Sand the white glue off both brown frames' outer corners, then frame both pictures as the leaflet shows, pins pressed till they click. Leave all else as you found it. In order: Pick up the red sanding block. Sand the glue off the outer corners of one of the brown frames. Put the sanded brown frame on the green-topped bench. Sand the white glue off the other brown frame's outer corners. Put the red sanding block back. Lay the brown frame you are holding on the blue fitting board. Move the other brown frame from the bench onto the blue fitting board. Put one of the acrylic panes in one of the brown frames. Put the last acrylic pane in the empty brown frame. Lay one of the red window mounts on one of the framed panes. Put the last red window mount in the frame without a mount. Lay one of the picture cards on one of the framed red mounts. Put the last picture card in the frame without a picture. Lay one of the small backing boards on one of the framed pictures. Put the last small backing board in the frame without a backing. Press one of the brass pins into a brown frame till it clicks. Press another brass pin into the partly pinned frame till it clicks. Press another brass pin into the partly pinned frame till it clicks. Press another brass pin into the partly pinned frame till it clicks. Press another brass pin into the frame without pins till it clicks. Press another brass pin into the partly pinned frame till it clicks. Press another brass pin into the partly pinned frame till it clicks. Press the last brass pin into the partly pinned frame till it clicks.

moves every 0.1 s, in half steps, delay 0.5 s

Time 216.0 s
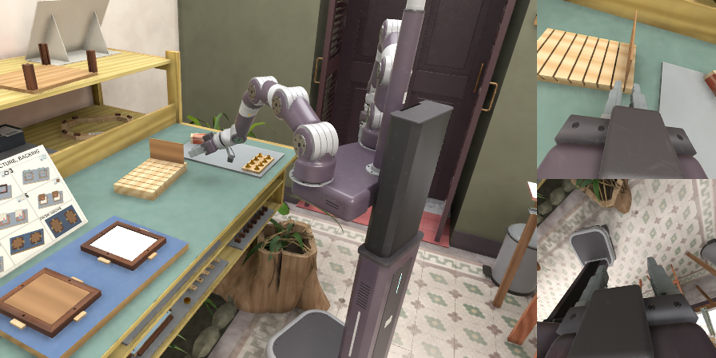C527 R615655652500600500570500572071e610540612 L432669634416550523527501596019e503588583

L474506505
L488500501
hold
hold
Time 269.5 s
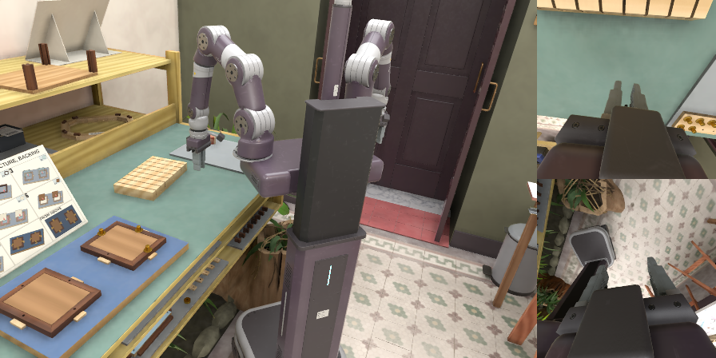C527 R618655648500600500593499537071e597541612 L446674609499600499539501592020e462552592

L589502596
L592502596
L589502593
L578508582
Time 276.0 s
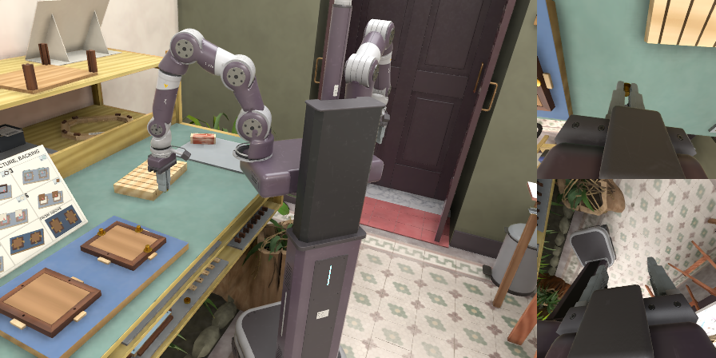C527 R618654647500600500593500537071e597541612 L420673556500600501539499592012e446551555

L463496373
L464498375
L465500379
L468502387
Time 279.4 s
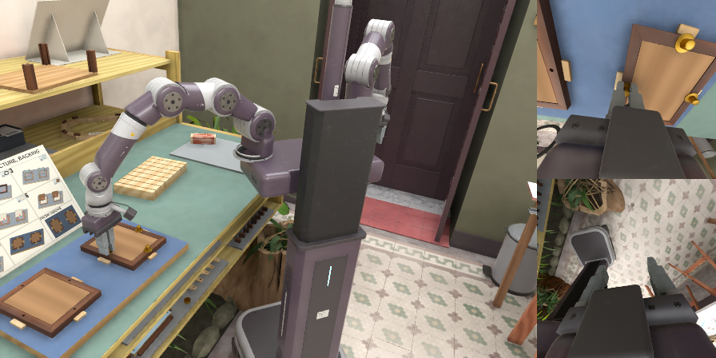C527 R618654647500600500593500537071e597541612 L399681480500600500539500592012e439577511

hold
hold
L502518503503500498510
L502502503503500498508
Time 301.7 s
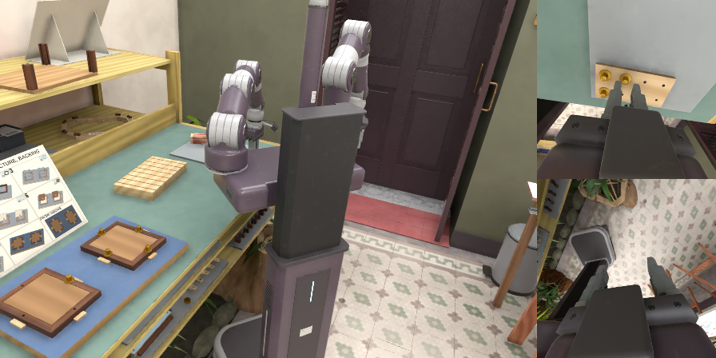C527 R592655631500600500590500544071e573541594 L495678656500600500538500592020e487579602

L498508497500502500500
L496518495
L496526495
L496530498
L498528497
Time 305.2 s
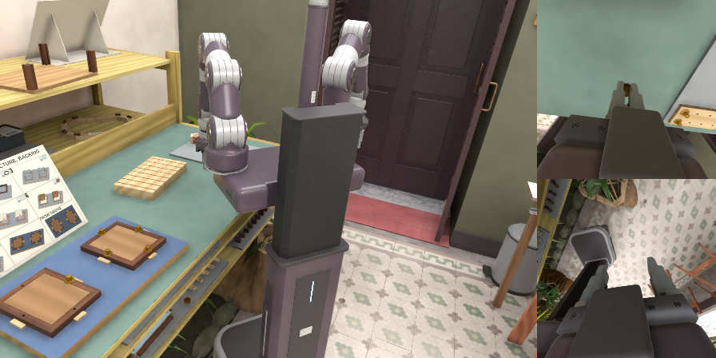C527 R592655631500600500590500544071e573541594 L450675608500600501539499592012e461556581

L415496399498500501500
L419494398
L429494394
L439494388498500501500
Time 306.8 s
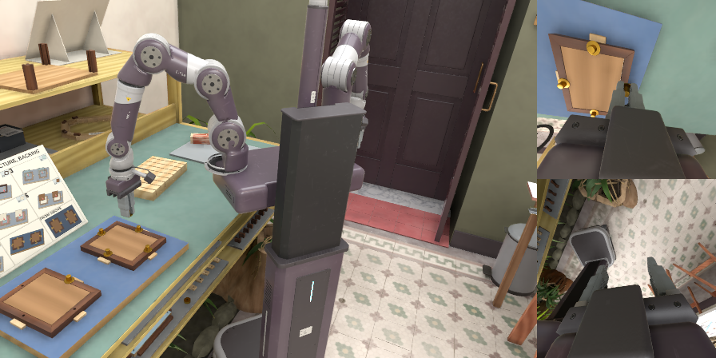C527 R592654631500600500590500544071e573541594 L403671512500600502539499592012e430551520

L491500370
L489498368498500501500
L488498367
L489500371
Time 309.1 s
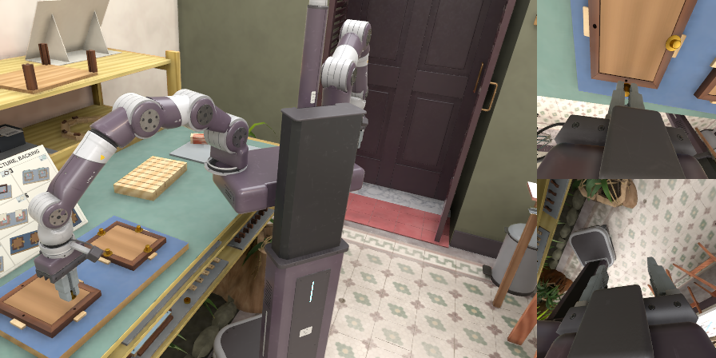C527 R592654630500600501590499544071e573541594 L397672428500600500539500592012e433576473

L501524502
L501518502
L501514502
L502508503
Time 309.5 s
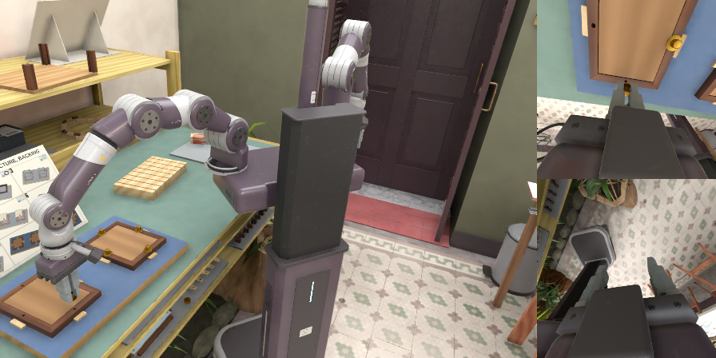C527 R592654631500600501590500544071e573541594 L398674428500600500539500592012e433577472

hold
hold
L501514504
L501524504
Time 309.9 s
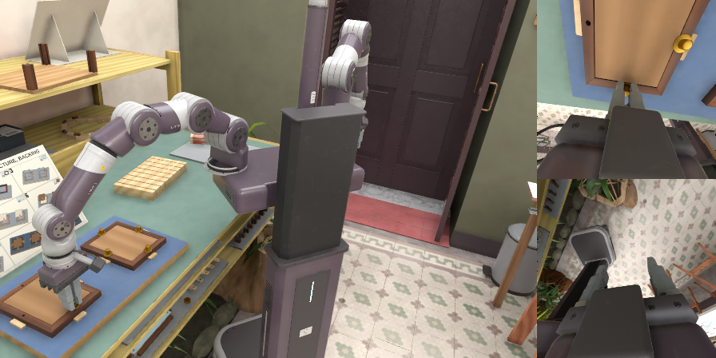C527 R592654630500600501590500544071e573541594 L398680428500600500539500592012e432581471

L501528504
L501532504
L501536504
L501534504
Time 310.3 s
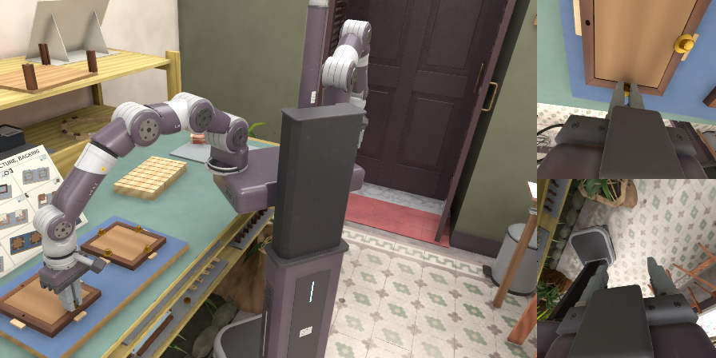C527 R592654631500600500590500544071e573541594 L398680428500600500539500592012e432581471

L501532504
hold
hold
L500516503502500499510
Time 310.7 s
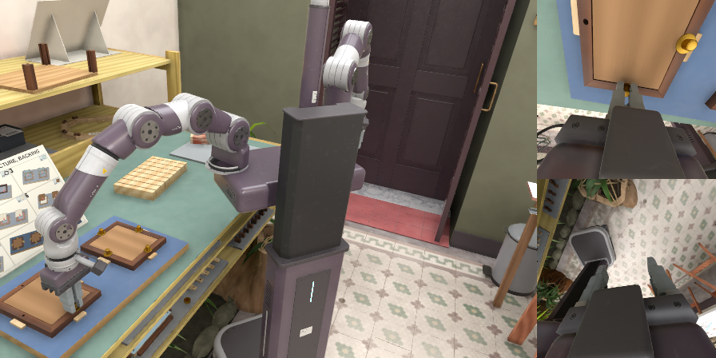C527 R592655631500600500590500544071e573541594 L398682428499600499539501592012e432583471

L500502503502500499508
L500500503
L500494503
L501470502
L501446502
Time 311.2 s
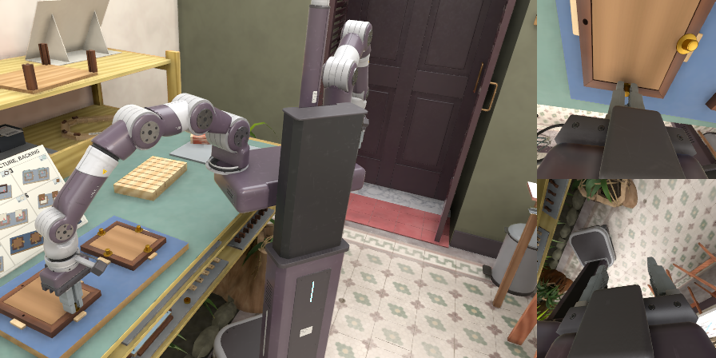C527 R592655631500600500590500544071e573541594 L398682428500600499539501592012e431583471

L501452502
L500472503
L500484503
L501488502
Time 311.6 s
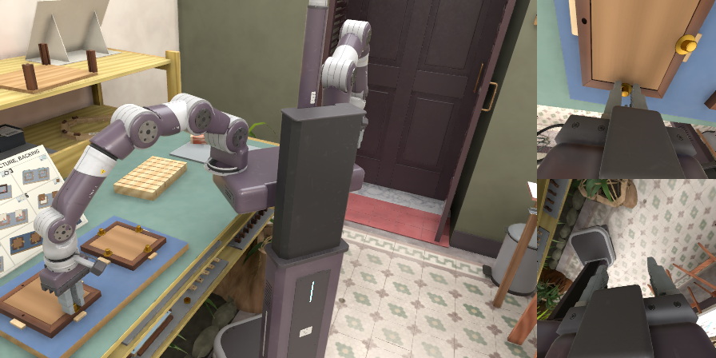C527 R592654630500600501590499544071e573541594 L398682428500600500539500592020e432582471

L501492502
hold
hold
hold
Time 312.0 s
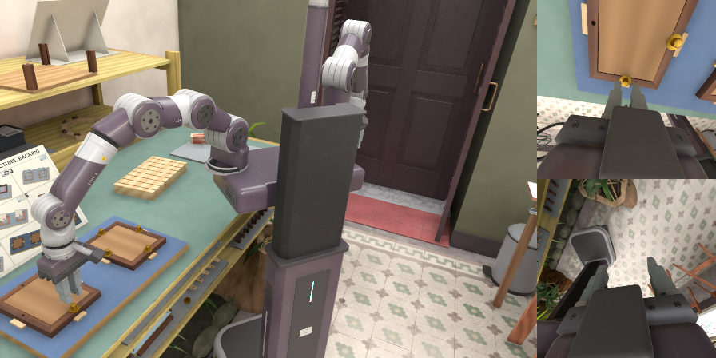C527 R592654631500600501590500544071e573541594 L398673428500600500539500592020e433576472

B498504498
B491515492
B483528484
B478536479
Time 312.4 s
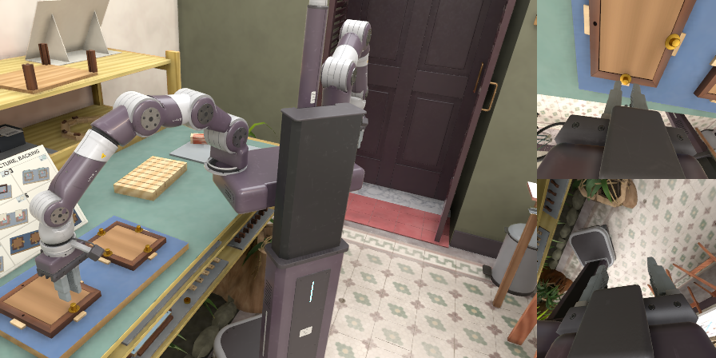C527 R592654630500600501590500544071e573541594 L398671428500600500539500592020e433575473

B479535479
B483528484
B492513492
hold
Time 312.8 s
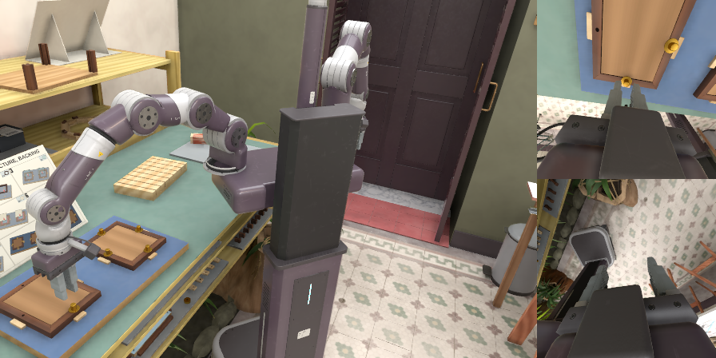C527 R592655627500600500591500542071e572541591 L394670428500600499540501592020e431575471

hold
hold
hold
hold
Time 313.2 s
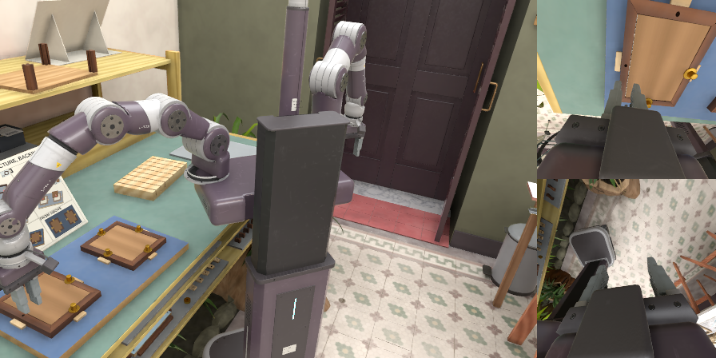C527 R585653607501600501593499537071e566541574 L378673419501600500545499589020e418575463

hold
hold
hold
hold
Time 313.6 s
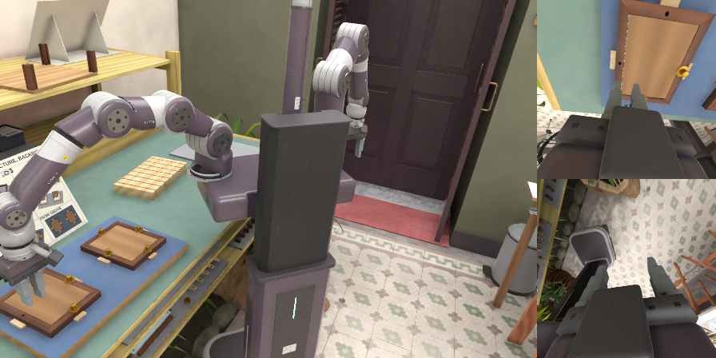C527 R588655610500600500593500537071e567541574 L380671422500600499545501589020e418575463

L503498520
L505500544
L512498576
L517496604
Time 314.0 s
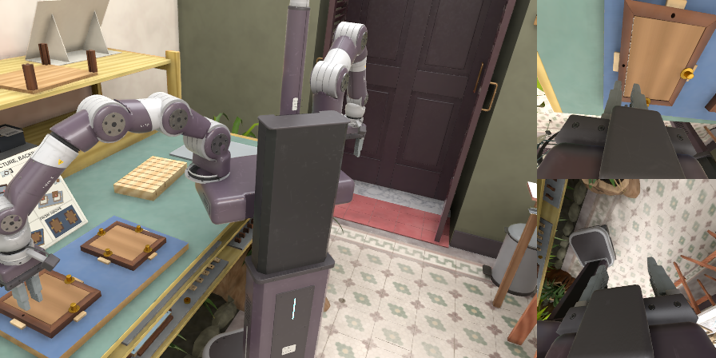C527 R587654609500600501593499537071e566541573 L379672421500600500545500589020e418575463

L521496622500498500500
L521498629
L519498630
L521498632502498499500
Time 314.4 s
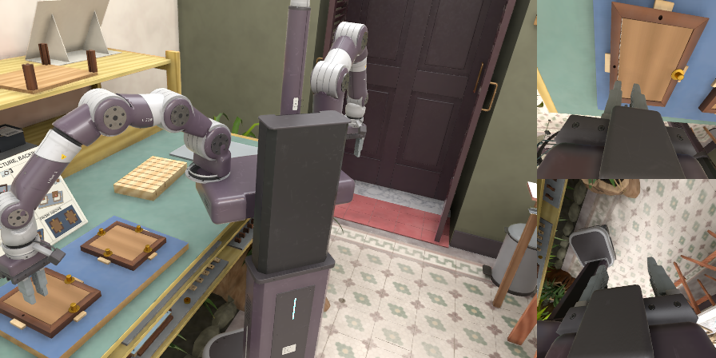C527 R587654609500600501593499537071e566541573 L380672427500600500545500589020e418573465

L521500632
L521500629
L522498631502500499500
L519498630
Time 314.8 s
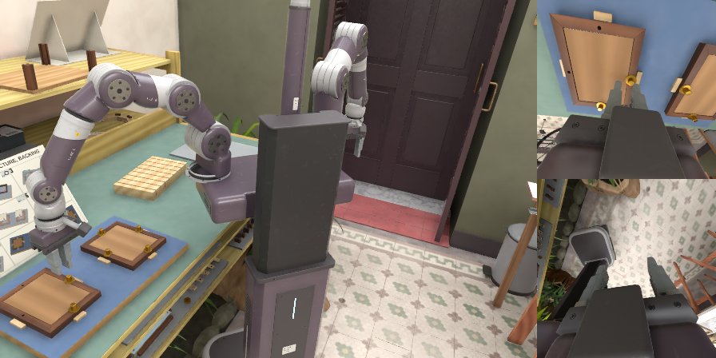C527 R587654609500600500593499537071e566541573 L384672453499600499544501590020e418562477

L519500630
L519500630502498499500
L521500629
L520500627
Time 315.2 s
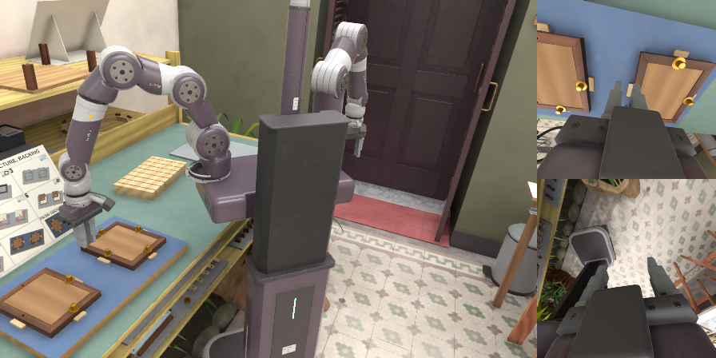C527 R587654609500600501593499537071e566541573 L388672481500600499543501590020e418555493

L520500627
L524500629
L530502625503498500500
L538502621
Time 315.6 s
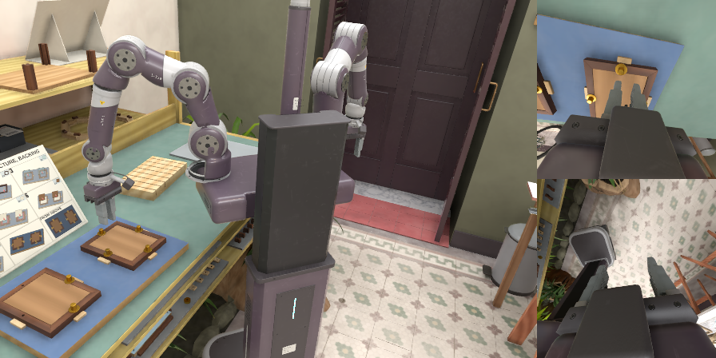C527 R587654609500600500593499537071e566541573 L392672509500600498543501590020e418551510

L553502615
L569500606
L584500597
L594502590502498499500
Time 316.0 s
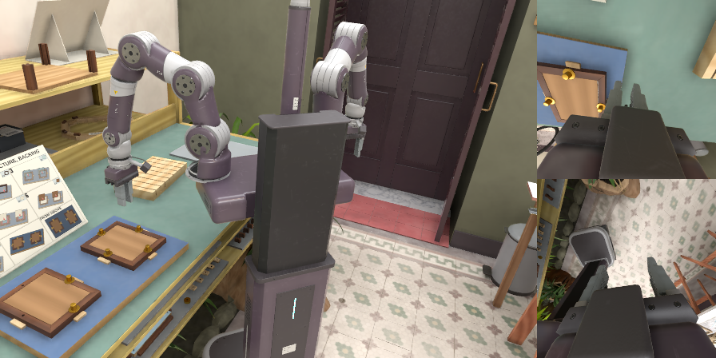C527 R587654609500600500593499537071e566541573 L396673536500600499542501591020e420551528

L596502586
L597502587
L596502586
L599502586
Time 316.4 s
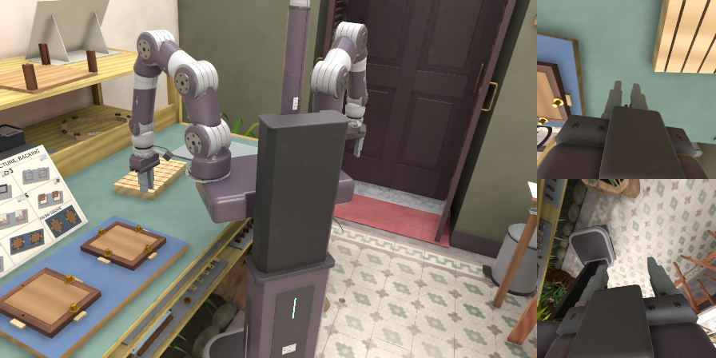C527 R587655609500600500593499537071e566541573 L409673561499600499542501591020e427551544

L598500589
L597500587502498499500
L599502586
L600502588
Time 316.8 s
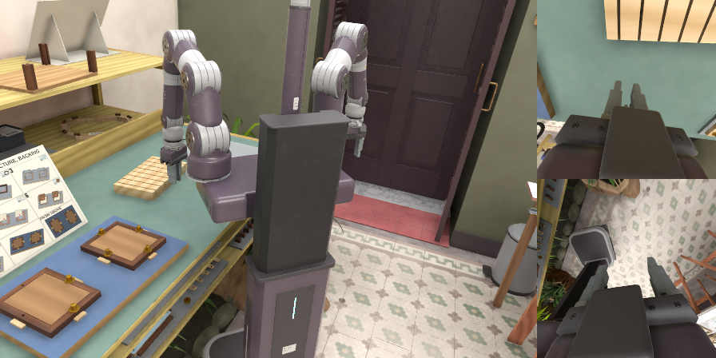C527 R587655609500600500593499537071e566541573 L429674580499600499541501591020e440552557

L598502589
L598502589
L596502586
L598502584503498498500
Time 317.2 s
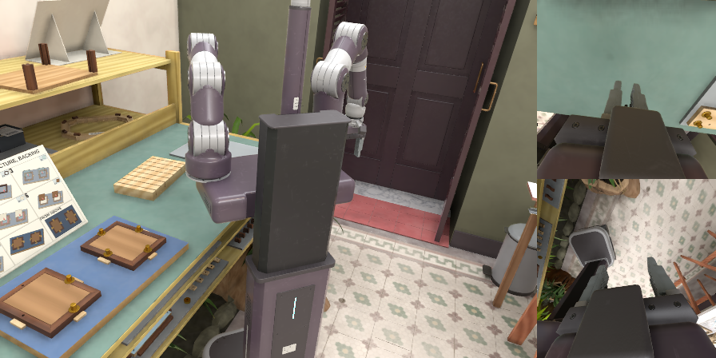C527 R587655609500600500593499537071e566541573 L450674598499600499540502592020e455555567

L599502586
L596502586
L582508574
L567514557
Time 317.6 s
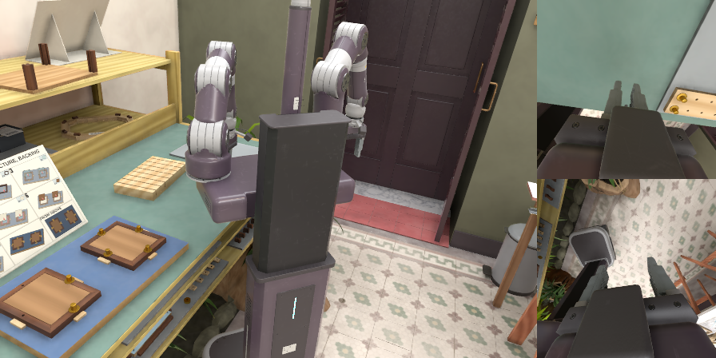C527 R587655609500600500593500537071e566541573 L472675617499600499540501592020e468561576

L541516535
L520514517
hold
L501500502
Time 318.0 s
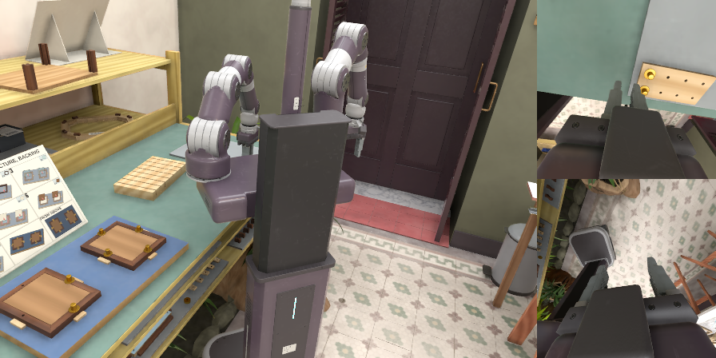C527 R587655609500600500593500537071e566541573 L492675636499600499539501592020e480572583

hold
hold
hold
hold
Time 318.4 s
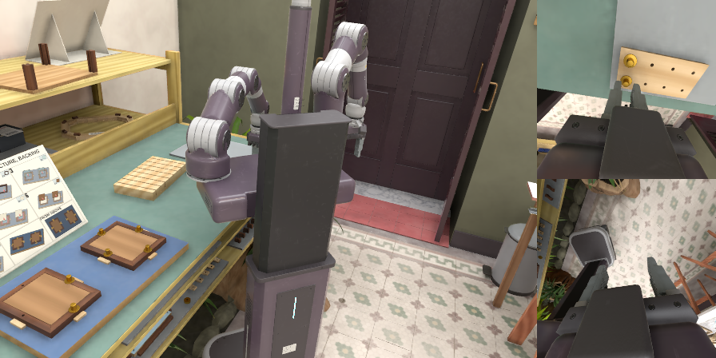C527 R587655609500600500593500537071e566541573 L500679642500600500539500592020e485582588

L498498494
hold
hold
L498498497
hold
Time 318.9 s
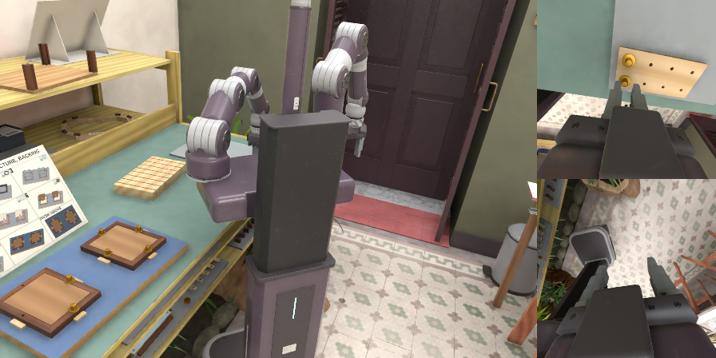C527 R587655609500600500593500537071e566541573 L500679643500600500539500592020e485582588

hold
L500506497
L499516496
L499526496500498500500
L498530497
L499524498500500500500
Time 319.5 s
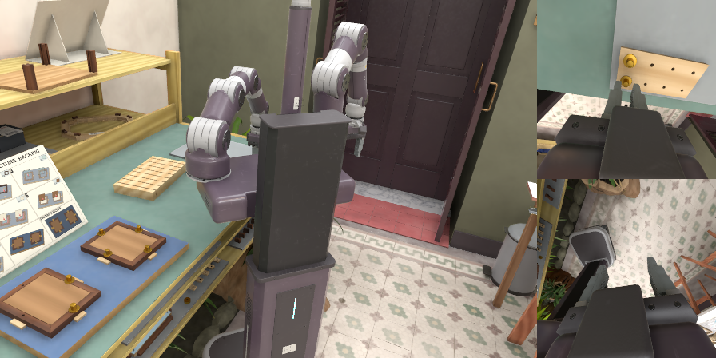C527 R587655609500600500593500537071e566541573 L500679642500600500539500592020e485582587

L499518496
hold
hold
L499500498
